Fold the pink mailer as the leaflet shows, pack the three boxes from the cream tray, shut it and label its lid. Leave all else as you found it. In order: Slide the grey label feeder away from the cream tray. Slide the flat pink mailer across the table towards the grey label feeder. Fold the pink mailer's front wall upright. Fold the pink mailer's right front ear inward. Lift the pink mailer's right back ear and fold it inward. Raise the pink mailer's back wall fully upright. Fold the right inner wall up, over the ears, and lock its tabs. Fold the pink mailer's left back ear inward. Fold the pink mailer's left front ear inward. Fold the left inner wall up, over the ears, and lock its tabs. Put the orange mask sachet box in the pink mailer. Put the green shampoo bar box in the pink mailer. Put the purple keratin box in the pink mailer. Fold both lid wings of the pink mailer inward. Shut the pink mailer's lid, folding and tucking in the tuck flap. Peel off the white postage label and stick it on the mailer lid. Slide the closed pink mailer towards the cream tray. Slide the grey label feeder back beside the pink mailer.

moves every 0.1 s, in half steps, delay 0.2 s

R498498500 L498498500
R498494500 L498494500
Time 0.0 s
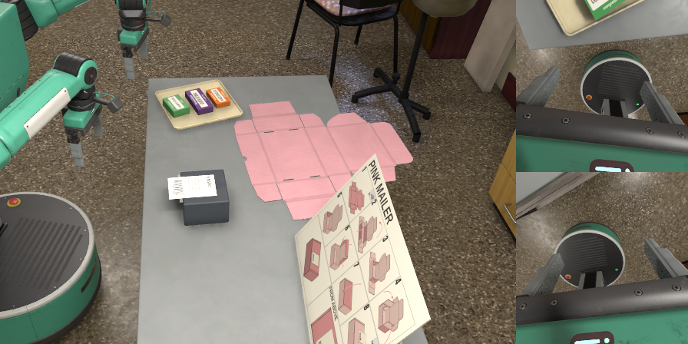C541 R411729522500600499483499401110e366688443 L425730618499600500483500401110e408688708

R498484500e502486500 L498484500e502486498
R498470500e502472500 L498470500e502472500
R498456500e502458500 L498456500e502458500
R498448500e502454502 L496448502e500454498
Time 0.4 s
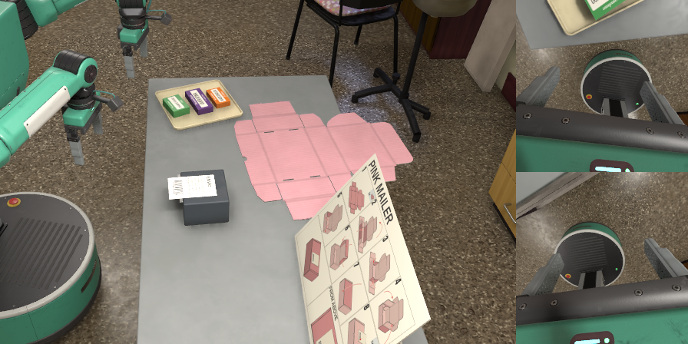C541 R411726522500600499483499401110e366684443 L425726618499600500483500401110e408685708

R498444500e502452502 L498444500e500452498
R498448502e502456502 L498448500e502456498
R498454500e502458502 L498452500e502458498
R498456500e502460500 L498456500e502460498
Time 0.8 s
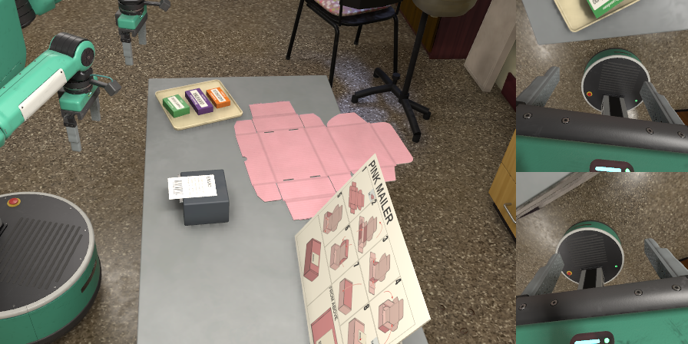C541 R411715522500600499483500401110e366674443 L425715618499600500483500401110e408675708

R498458500e502460500 L498458500e502460498
R498456500e502460502 L498458500e502460498
R498462500e502462500 L498462500e502462500
R498458500e502460500 L498458500e502460500
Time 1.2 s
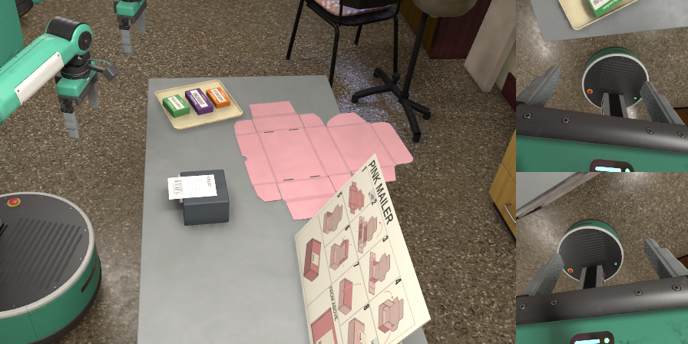C541 R411706522500600499483499401110e366665443 L425707618499600500483500401110e408666708

R498456500e502458500 L498456500e502458500
R498460500e502458500 L498460500e502458500
R496474500e502468500 L498474500e502468500
L498488502
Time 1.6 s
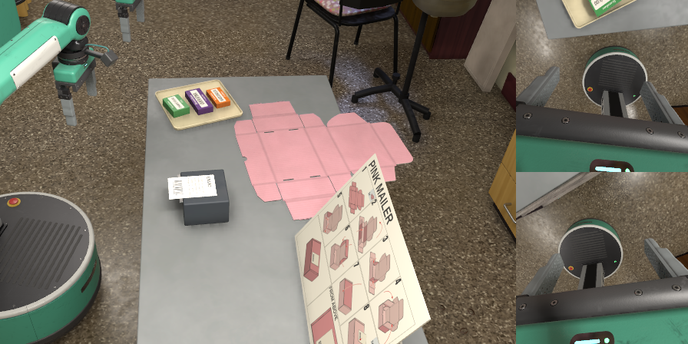C541 R411697522500600499483499401110e366657443 L425698618499600500483500401110e408657708

R498496500
hold
hold
hold
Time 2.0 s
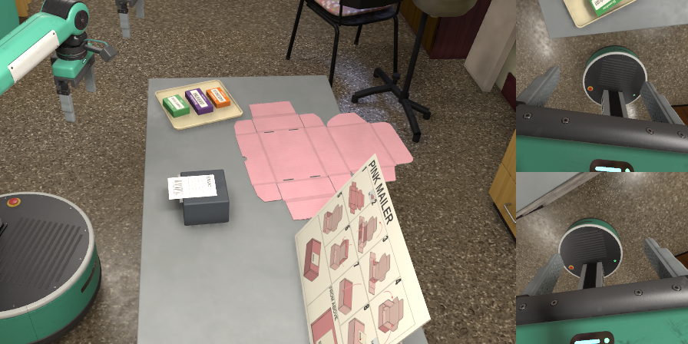C541 R411696522500600499483499401110e366655443 L425697618499600500483500401110e408656708

E498501
R498498502 E483504
E454512
E419521
E388529
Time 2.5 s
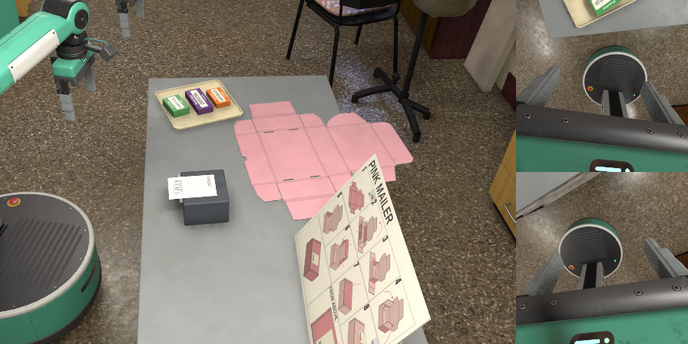C541 R411696522500600499483499401110e366655443 L425697618499600500483500401110e408655708

E369534
E365535
E377532
E404525
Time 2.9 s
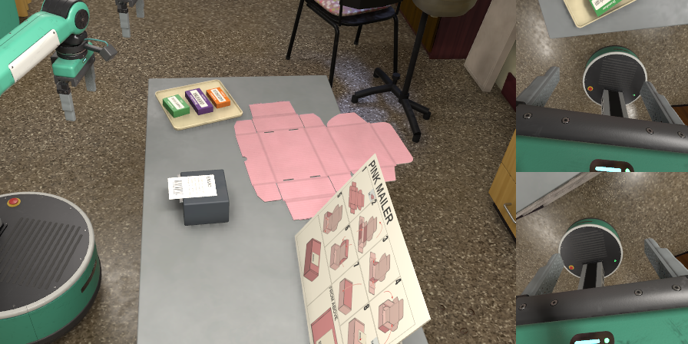C541 R411696522500600499483499401110e366655443 L425697618499600500483500401110e408655708

E441515
hold
hold
hold
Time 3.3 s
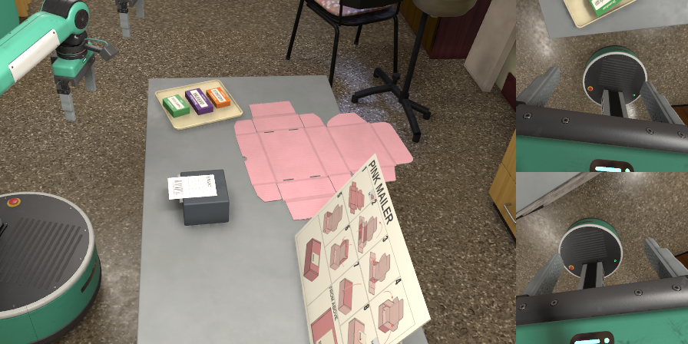C541 R411696522500600499483499401110e366655443 L425697618499600500483500401110e408655708

hold
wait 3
B501495503
B503485509
B505473516
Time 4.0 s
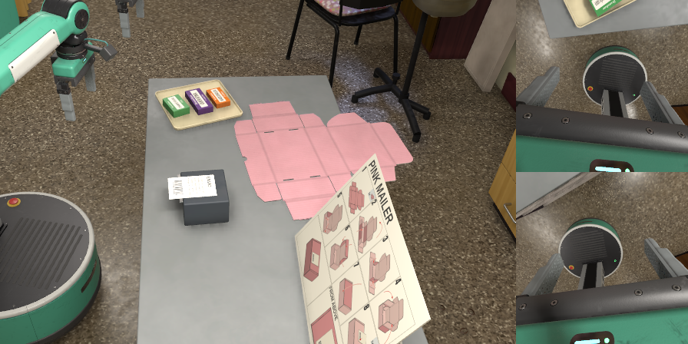C541 R412696522500600499483499401110e366655442 L425697619499600500484500401110e408655708

B506463522
B508454526
B510447531
B512441535
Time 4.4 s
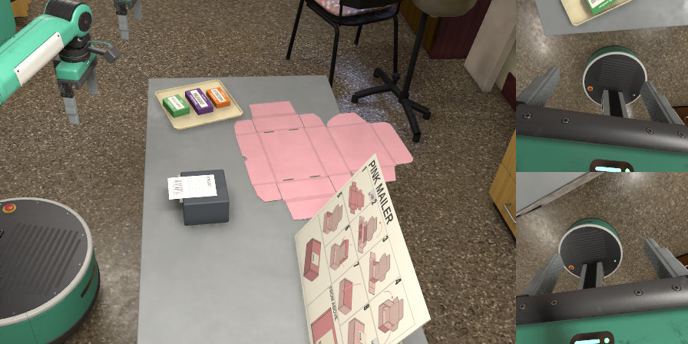C541 R415696516500600499488499401110e375655431 L424697612499600500488500401110e401655699

B513436539
L499498499 B514433540
B514432541
B513432540
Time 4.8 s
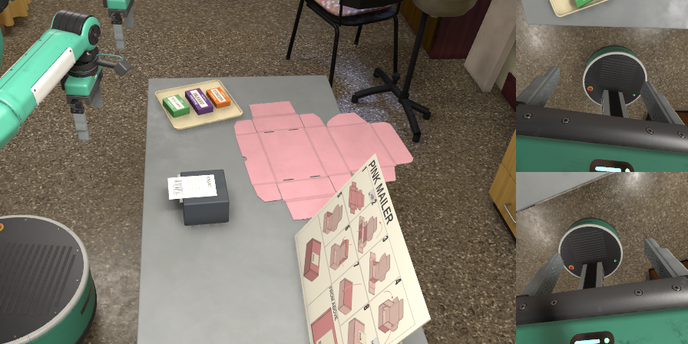C541 R423696502500600499498499400110e393655414 L422697599499600500499500400110e389655682

B513435539
B512439536
B511445532
B509453528
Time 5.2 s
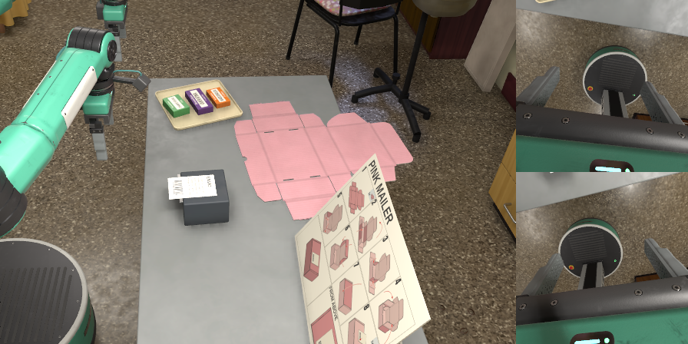C541 R434696487501600500510500401110e414655397 L421697583499600500511500401110e380655663

B507462523
B505472517
B503483510
hold
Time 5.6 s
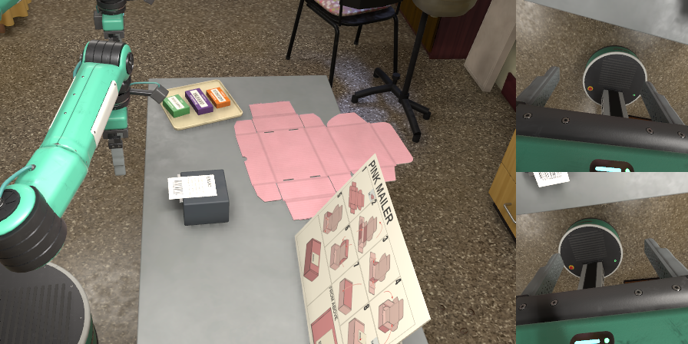C541 R442696478500600500518500402110e428655388 L422697573499600500518501402110e374655651

hold
B500500500
E509500
E534498
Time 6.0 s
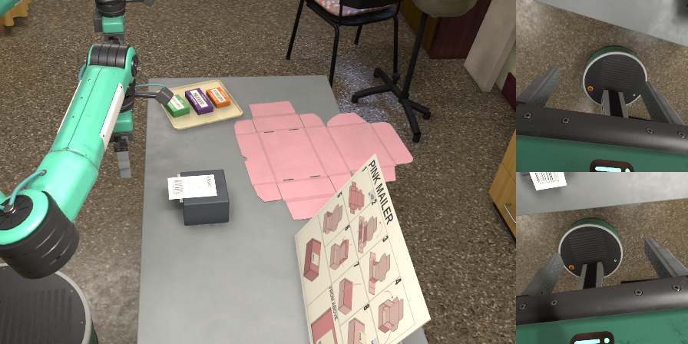C541 R443696478501600500519499402110e429654387 L422697573499600500519500402110e374655650

E568497
E600495
E619494
E621494
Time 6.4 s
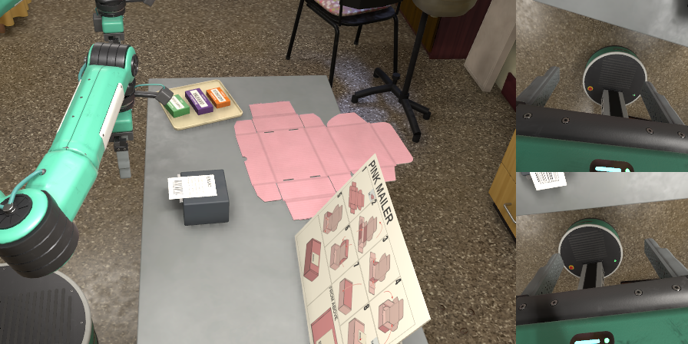C541 R443696477500600500519500402110e429655387 L422697572499600500519500402110e374655650

E604495
E571497
hold
hold
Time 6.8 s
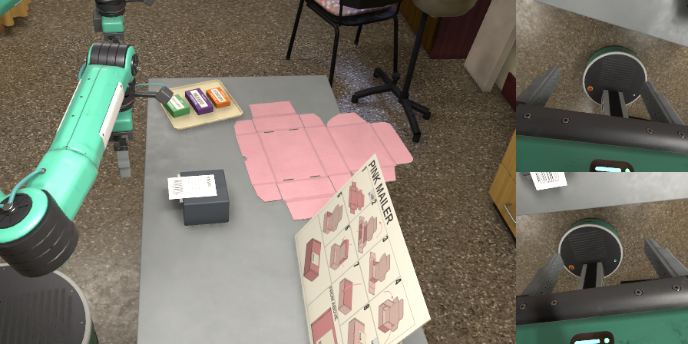C541 R443696477501600500519499402110e429655387 L422697572499600500519500402110e374655650

hold
hold
hold
hold
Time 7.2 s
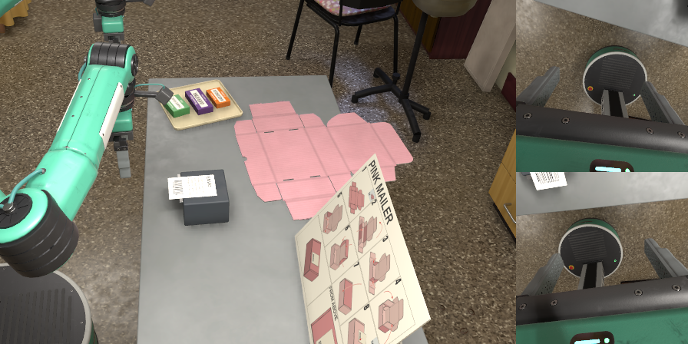C541 R443696478501600500519499402110e429655387 L422697572499600500519500402110e374655650

R479504512514510513500 L515500499498500500500
R461508523528520526460 L533502496496500499460
R455506530532526533460 L542504494494500499460
R457498534534528535460 L542504494494498499460
R460490539533530537474 L541506498496498499478
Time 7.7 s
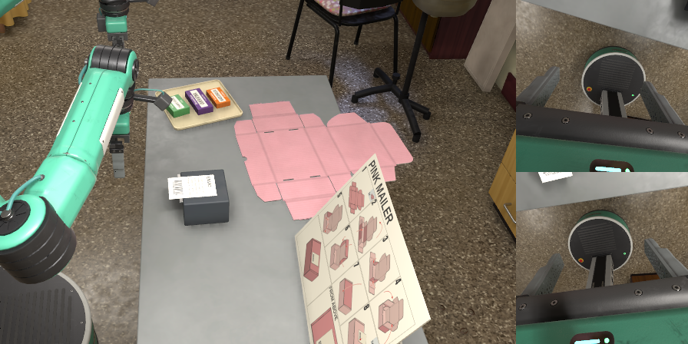C541 R438697481489599512509513401097e427659383 L427697572499600498519498402093e377656649

R465482542533532537500 L541506500496500497500
R473474546533536539500e486528477 L543508500496500497500
R479466547535538541500e485524481 L543508500496498499500
R488458549534540543500 L545508501496498499500
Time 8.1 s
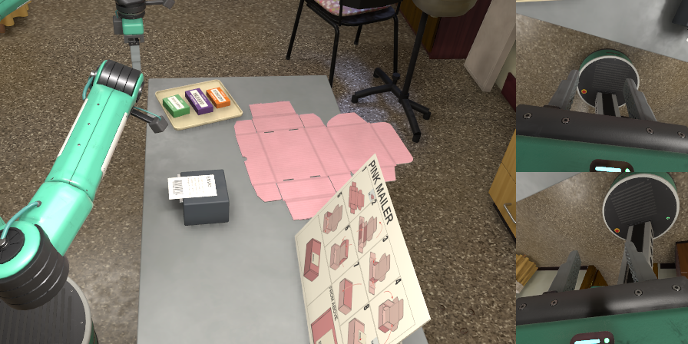C541 R431695489471587540481535408060e425666378 L436699572500600495520495402060e380658647

R499450549532542545500 L547510501496500497500
R513444547531544547500 L547512501496500497500
R526442546531546549500 L548512503496498497500e519506487
R540440545532548553500 L550512506496498497500e519504485
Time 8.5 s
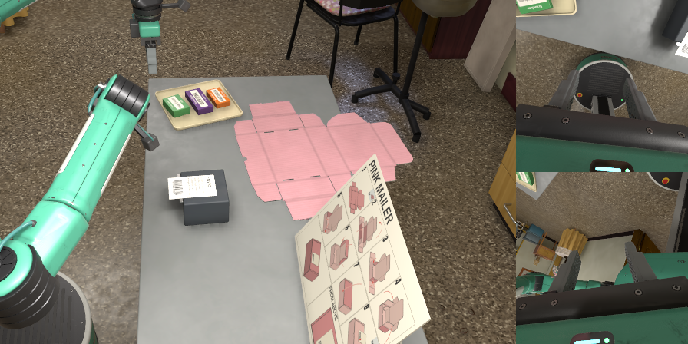C541 R430686500463563568443543430060e422671375 L446701572501600492521492402060e385660644

R553440541530550555500 L550514506496498497500e522508484
R570442536530552557500 L549518508497498495500e524512482
R584446531527554558500 L551518508
R597456525525554560500 L551518512499498496500
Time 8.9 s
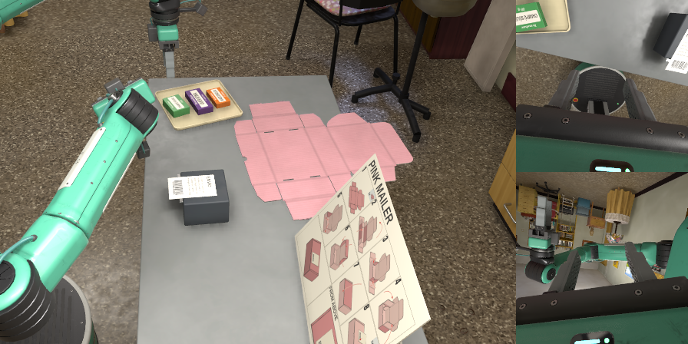C541 R440674509473532591410525464060e421675374 L457704573502599489522489403060e389662641

R606464519524554562500e507490507 L551520512e512510490
R616478513522556563500 L551522512499498496500e522514482
R621492508520558565500 L550522514e525512478
R622508502517556567500 L550522516501500496500e522516480
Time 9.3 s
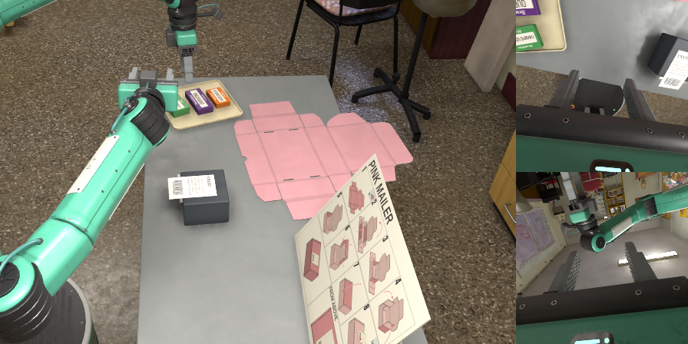C541 R461665513502508600401485504060e422672375 L468709575504599488523487403060e393664638

R621520497517556567500 L550522516501498494500e522516480
R617538495513556566500 L547524518501498494500e523512478
R609552493510556565500 L545524519503498495500
R598564491508556565500 L545524521
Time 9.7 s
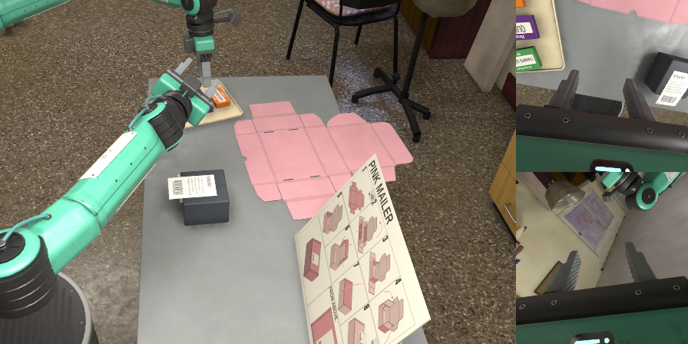C541 R487668513539505592429439534060e425658381 L479714578507599489523487404060e397666634

R585574490504554564500 L543524521503500495500
R569586493502552562500 L540526522503500495500
R552588496498552561500 L538524522503498495500
R535592501497550558500e519422622 L538522522503498495500
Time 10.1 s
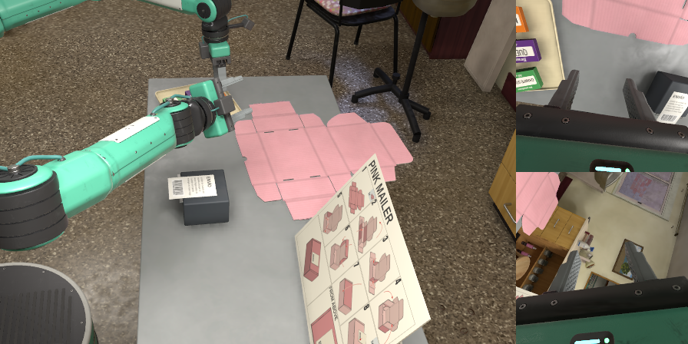C541 R509684511566528569487413548060e429638397 L490721583510599491523489403060e401669630

R519590506495546556500e519444620 L536522523505500495500
R500592512493544556500e520466616 L532524523505500495500
R487584516490542553500e521488602 L530524522505498495500
R471580521488538551500e528522575 L528520522505498495500
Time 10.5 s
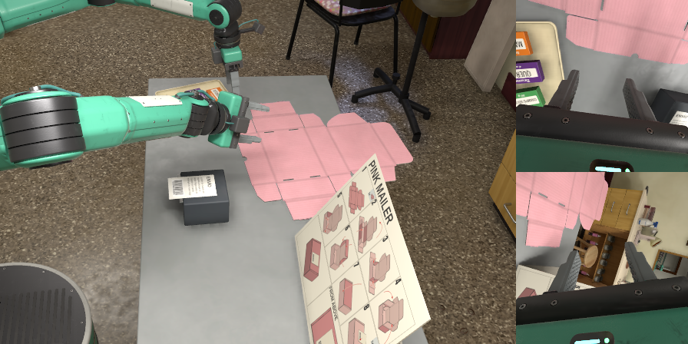C541 R514704512568558545539420545060e432626420 L498726588514599494524491403060e404671626

R458576526488536551500e539556550 L528518522505500497500
R445570530486534548500e543574541 L526520522505500497500
R436562534485532546500e540576545 L525520519507500495500
R428552537483528544500e532566555 L522518521507500495500
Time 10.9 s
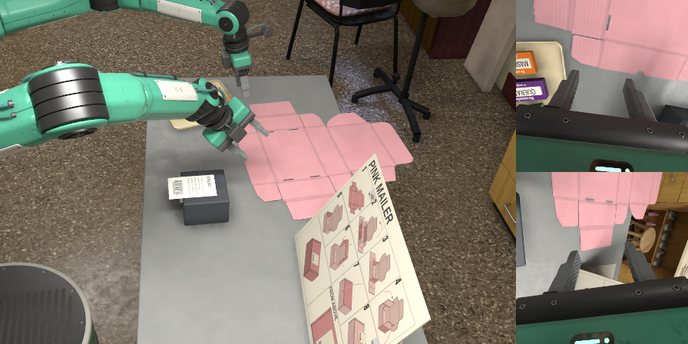C541 R509718517554580525571440537060e439634431 L504730593516599496524493403060e407673623

R420542541481526543500 L520514522505500497500
R412534544480524541500 L518514522505500497500
R407528547478520538500 L518514522507500495500
R401522548477518536500e502526594 L518516522507500495500
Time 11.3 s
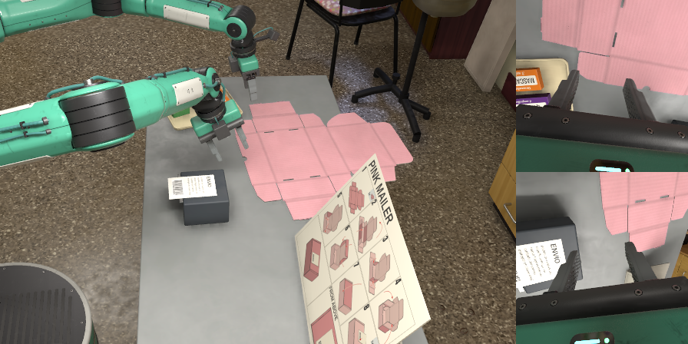C541 R494729525529596505592471525060e443643445 L509734597518598500524496403060e409675620

R403516546477516534500e497524589 L515514519507500497500
R437504528486508522500 L508506510
R476500509 L502500502
hold
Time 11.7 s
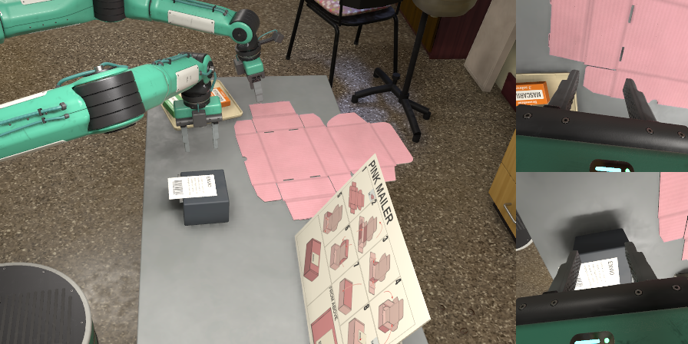C541 R474734536504599487599499516060e443647460 L513738602520598505524500403060e410677617

hold
hold
hold
L496494497
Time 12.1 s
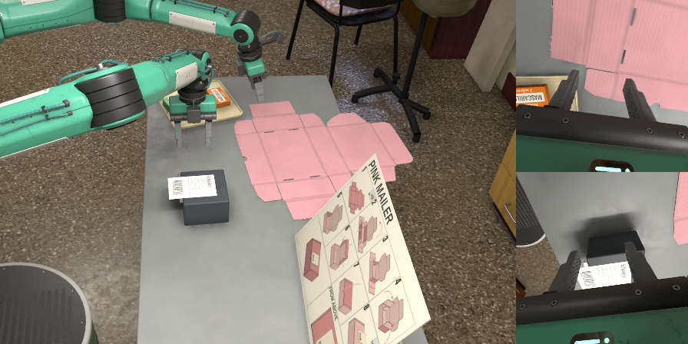C541 R473734536502599486599500515060e443647461 L513738602520598505524500403060e410677617

R499496496 L495494497
hold
hold
hold
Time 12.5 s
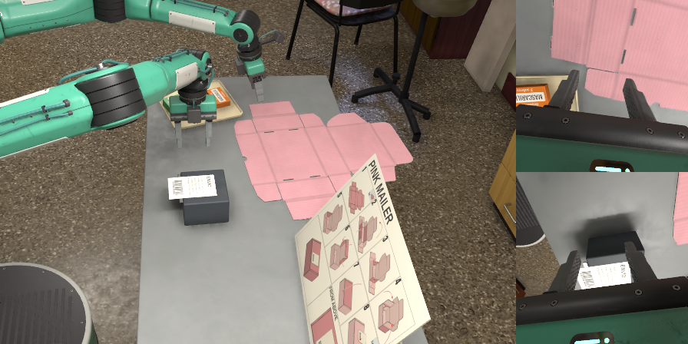C541 R474734536502599486599500515060e443647460 L513738602520598505524500403060e410677618

R512540490500502500500
R525580485500502500493
R524596482e513562509
R513582484e508550510
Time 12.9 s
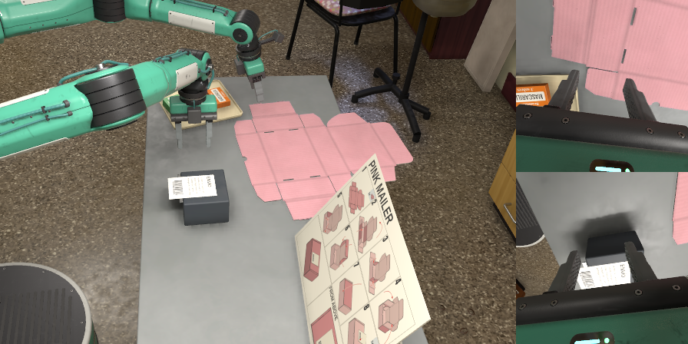C541 R476742534502599486599500515053e445653461 L513738602520598505524500403060e410677618

R503566486e505540505
R501550486500500498497
R502528480
R501512474
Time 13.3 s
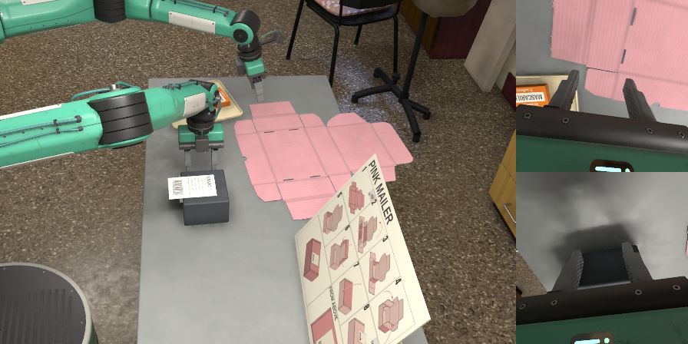C541 R478757532502599486599500515050e446661461 L513738602520598505524500403060e410677618

R502502472
R501498476
R502498480
hold
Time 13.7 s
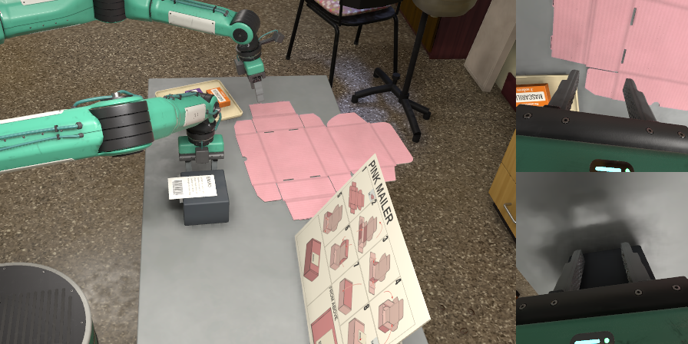C541 R479759528502599487599500515050e447661457 L513738602520598505524500403060e410677618

hold
hold
hold
R502498480
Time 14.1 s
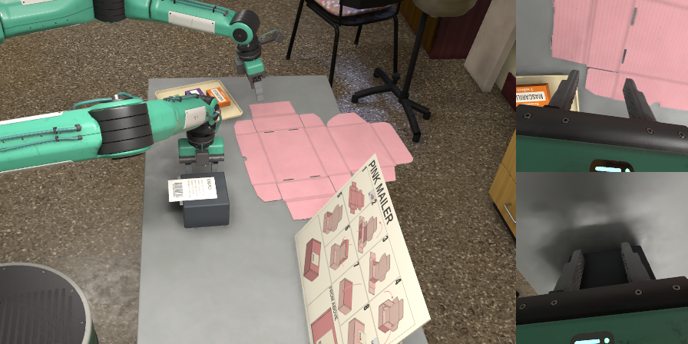C541 R479759526502599486599500515050e447661456 L513738602520598505524500403060e410677618

R504498460
R507498434e503492454
R508498418e503490444
R510498408e505510425
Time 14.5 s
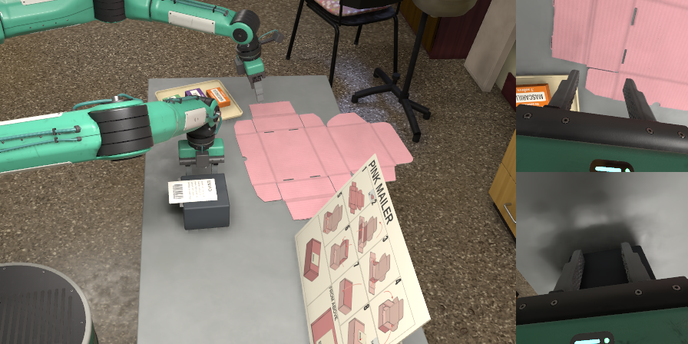C541 R479759522502599487599500515050e447660451 L513738602520598505524500403060e410677618

R510498408
R510500408 L498498498
R508498408
R508498408
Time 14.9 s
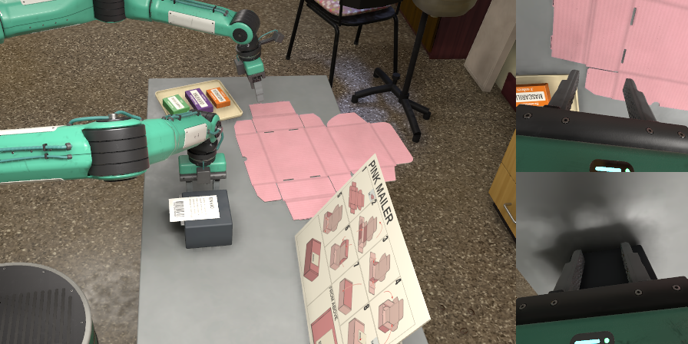C541 R481759506502599487599500515050e447660435 L513738602520598505524500403060e410677617

R508498408
R510500408e486520424
R510498408e484520426
R510498408e482508435
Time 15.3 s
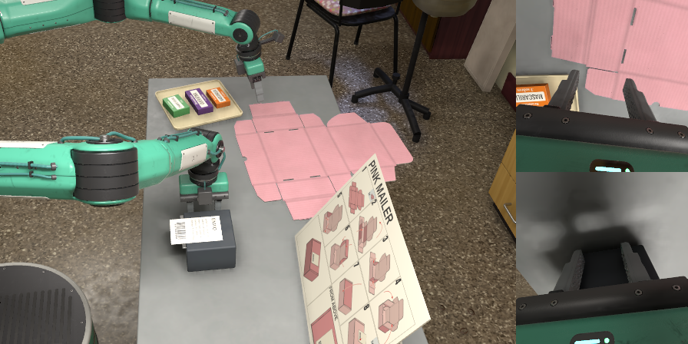C541 R483759488503599487599499515050e445661419 L513738602520598505524500403060e410677617

R510498408e479500439
R510500408e479500443
R508500410e476514438
R507498414e474528436
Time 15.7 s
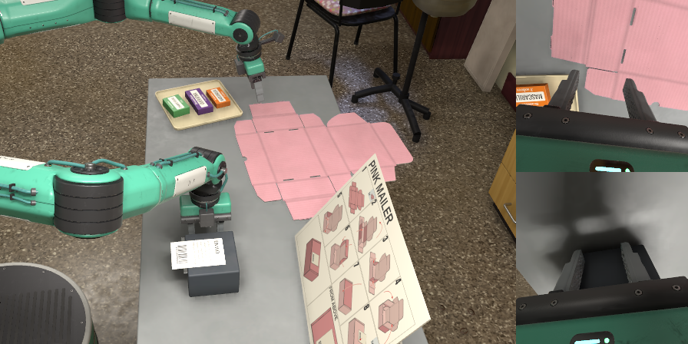C541 R485759471502599487599500515050e440661405 L513738602520598505524500403060e410677617

R508498418e474520444
R508498430
R505498444
R503498466
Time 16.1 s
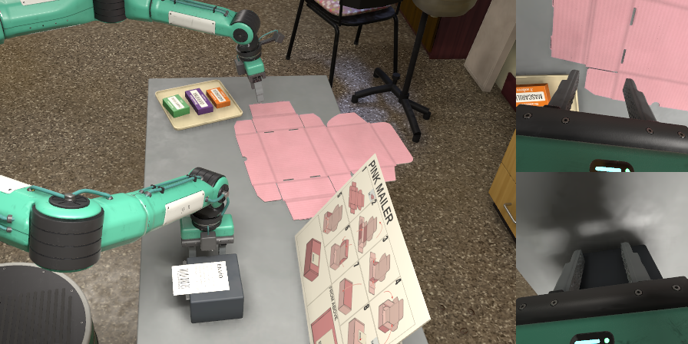C541 R487759455502599487599500515050e435664393 L513738602520598505524500403060e410677617

R502498482500502500500
hold
hold
hold
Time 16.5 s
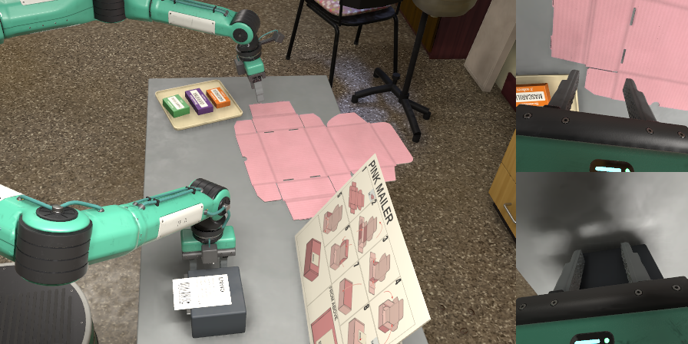C541 R488759449502599487599500515050e433665390 L513738602520598505524500403060e410677617

R499484528498502500500
R502468562498506500497
R516468587503520496500e534488566
R529478589507536495495
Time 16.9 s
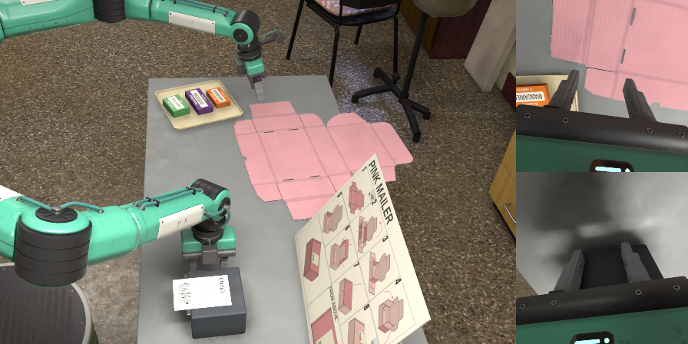C541 R488756455502599487599500513050e435664394 L513737601520598505524500403060e410677617

R535486591509546494500
R539488591512550492500
R539490591512550492500e528508575
R539488591512550492495
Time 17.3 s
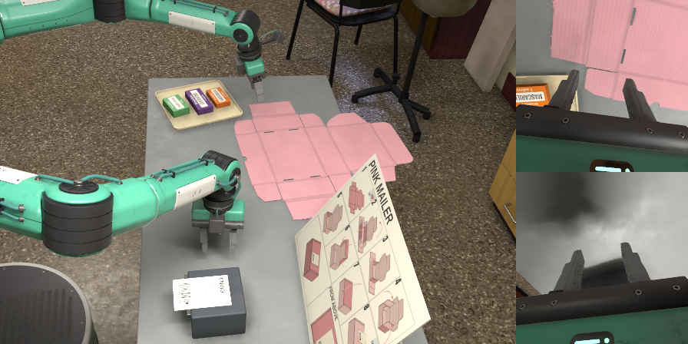C541 R495753474503600492598496482045e442664408 L513738602520598505524500403060e410677617

R539488591510550492500
R539490591510550492497
R541488590512550492500
R541488590512550492497e515514591
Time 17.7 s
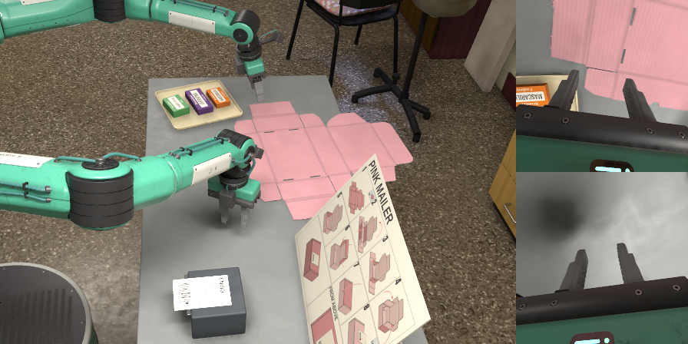C541 R503751491506600497587494452037e447666424 L513738602520598505524500403060e410677617

R541488590510550492500e508512593
R541488592510550490497e504516595
R539488589512550490500e503522598
R540488587512550492500e498528606
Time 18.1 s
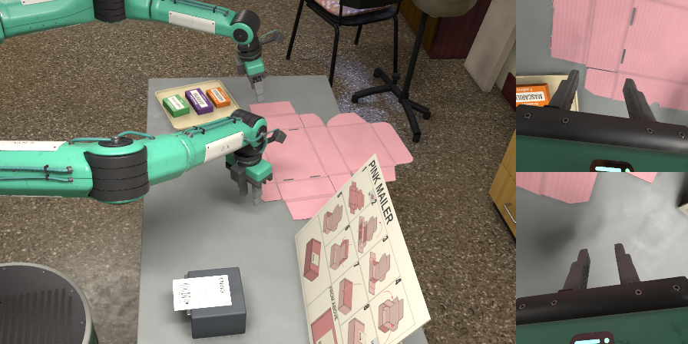C541 R512749510511599502564494423031e449668442 L513738602520598505524500403060e410677617

R542488588510550492500e487532616
R539490581510546492495e483536619
R522494551507530495500
hold
